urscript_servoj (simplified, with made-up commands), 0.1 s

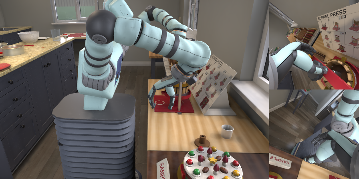R joints -6 139 6 106 -72 124 -16, 319 -380 297, 0 0 -100, -97 25 0, 44, tips 13 11 105, 20 67 106, 6 68 106. L joints 136 66 -113 115 -126 120 -85, 476 242 301, 0 1 -100, -32 -95 -1, 57, tips 22 -5 104, 20 -74 105, 5 -74 105. Torso joints 203. Base. Camera 281 -1033 629, -8 92 -39, 100 7 -2
right: servoj([-0.0992, 2.4176, 0.1086, 1.8453, -1.2514, 2.1696, -0.2848])
right: rq_move(117)
right: set_thumb([0.013, 0.011, 0.105])
right: set_index([0.020, 0.067, 0.106])
right: set_middle([0.006, 0.068, 0.106])
left: servoj([2.3801, 1.1474, -1.9773, 2.0000, -2.2000, 2.0920, -1.4815])
left: rq_move(75)
left: set_thumb([0.022, -0.005, 0.104])
left: set_index([0.020, -0.074, 0.105])
left: set_middle([0.005, -0.074, 0.105])
set_torso([0.203])
set_base([0.000, 0.000, 0.0000])

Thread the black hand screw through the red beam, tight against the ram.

right: servoj([-0.1013, 2.4195, 0.1125, 1.8461, -1.2485, 2.1684, -0.2817])
right: rq_move(116)
left: servoj([2.4002, 1.2079, -1.9755, 2.0992, -2.1978, 2.1043, -1.4460])
left: rq_move(59)
left: set_thumb([0.016, 0.000, 0.104])
left: set_index([0.020, -0.075, 0.105])
set_base([0.000, 0.000, 0.0005])
